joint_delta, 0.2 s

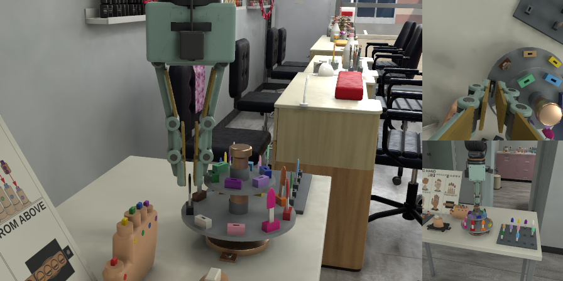R joints 6 36 112 0 33 63, 733 -79 968, 0 0 -100, -94 -35 0, 12. Torso joints 146. Camera 515 586 1215, 26 -93 -28, -96 -27 2

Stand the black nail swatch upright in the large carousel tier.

R500500501500499500503
